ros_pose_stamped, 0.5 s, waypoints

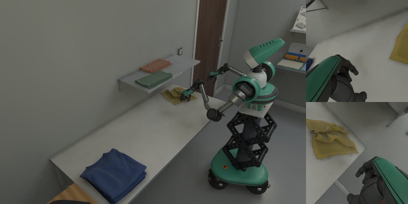R 492 -196 148, 12 3 -99, 96 25 13, 28, tips 15 17 125, 15 76 125, 6 44 74, -10 40 66, -21 39 60. L 530 238 120, 5 5 -100, -77 -64 -7, 28, tips 15 -17 125, 15 -77 126, 6 -44 75, -10 -40 66, -22 -39 60. Base. Camera -336 1727 1170, 55 -65 -53, -77 -63 -2
right_pose: {position: {x: 0.4916, y: -0.1955, z: 0.1477}, orientation: {x: 0.612, y: 0.789, z: 0.049, w: 0.041}}
right_gripper: {position: 0.0279}
right_thumb: {thumb_x: 0.0149, thumb_y: 0.0171, thumb_z: 0.1247}
right_index: {index_x: 0.0153, index_y: 0.0763, index_z: 0.1255}
right_middle: {middle_x: 0.0064, middle_y: 0.0437, middle_z: 0.0743}
right_ring: {ring_x: -0.0097, ring_y: 0.0405, ring_z: 0.0663}
right_little: {little_x: -0.0210, little_y: 0.0391, little_z: 0.0595}
left_pose: {position: {x: 0.5302, y: 0.2376, z: 0.1200}, orientation: {x: -0.905, y: 0.424, z: -0.012, w: 0.032}}
left_gripper: {position: 0.0280}
left_thumb: {thumb_x: 0.0147, thumb_y: -0.0172, thumb_z: 0.1247}
left_index: {index_x: 0.0148, index_y: -0.0767, index_z: 0.1255}
left_middle: {middle_x: 0.0065, middle_y: -0.0436, middle_z: 0.0747}
left_ring: {ring_x: -0.0098, ring_y: -0.0403, ring_z: 0.0657}
left_little: {little_x: -0.0216, little_y: -0.0392, little_z: 0.0599}
base: {forward: 0.0000, left: 0.0000, turn_left: 0.000}

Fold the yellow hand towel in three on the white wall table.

right_pose: {position: {x: 0.4909, y: -0.1930, z: 0.1488}, orientation: {x: 0.612, y: 0.789, z: 0.047, w: 0.043}}
right_gripper: {position: 0.0274}
right_thumb: {thumb_x: 0.0150, thumb_y: 0.0171, thumb_z: 0.1247}
right_index: {index_x: 0.0149, index_y: 0.0758, index_z: 0.1254}
right_middle: {middle_x: 0.0061, middle_y: 0.0439, middle_z: 0.0741}
right_little: {little_x: -0.0217, little_y: 0.0392, little_z: 0.0591}
left_pose: {position: {x: 0.6687, y: 0.1897, z: 0.0313}, orientation: {x: -0.977, y: 0.213, z: -0.001, w: -0.003}}
left_gripper: {position: 0.0278}
left_thumb: {thumb_x: 0.0148, thumb_y: -0.0171, thumb_z: 0.1247}
left_middle: {middle_x: 0.0064, middle_y: -0.0435, middle_z: 0.0747}
left_ring: {ring_x: -0.0099, ring_y: -0.0406, ring_z: 0.0655}
left_little: {little_x: -0.0214, little_y: -0.0393, little_z: 0.0600}
base: {forward: -0.0001, left: -0.0006, turn_left: 0.000}
